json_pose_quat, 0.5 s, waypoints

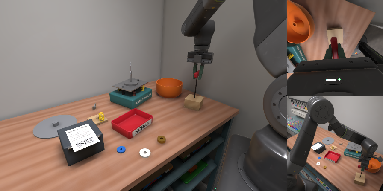R 370 -418 166, -2 3 -100, -100 -3 2, 16. Base. Camera 183 348 402, 50 -76 -42, -83 -56 0
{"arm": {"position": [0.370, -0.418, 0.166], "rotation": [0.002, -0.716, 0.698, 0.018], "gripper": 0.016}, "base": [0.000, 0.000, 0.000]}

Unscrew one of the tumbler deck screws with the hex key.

{"arm": {"position": [0.419, -0.408, 0.240], "rotation": [0.002, -0.639, 0.769, 0.011], "gripper": 0.000}}
